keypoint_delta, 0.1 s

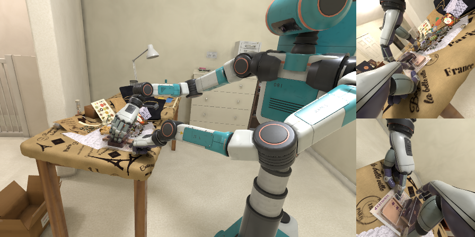R -213 362 740, -32 95 0, -16 -5 -99, 89, tips 13 -4 123, 22 102 120, 4 97 123, -12 97 120, -28 94 102. L -127 426 681, -22 97 12, 89 24 -38, 0, tips 32 -78 94, 30 -116 113, 5 -29 74, -8 -26 68, -19 -28 65. Camera 1190, 2 34 94, 100 -7 0

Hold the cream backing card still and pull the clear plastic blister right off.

R498501500497499486502501515t504546495i499474504m500493500r500494501l500500500 L499519501514503489514506489t500504504i498536509m500500500r500500500l501500500
